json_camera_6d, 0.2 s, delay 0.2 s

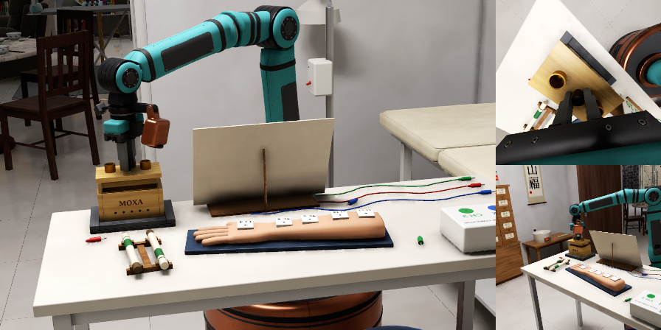R -300 -2 1893, 4 95 30, 42 -29 86, 21. Camera 698, -3 -95 -30
{"arm": {"position": [-0.300, -0.002, 1.893], "rotation": [-0.905, -0.092, 0.415, 0.423, -0.287, 0.859], "gripper": 0.021}}

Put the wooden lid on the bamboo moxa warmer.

{"arm": {"position": [-0.299, 0.006, 1.895], "rotation": [-0.905, -0.087, 0.416, 0.423, -0.281, 0.862], "gripper": 0.000}}
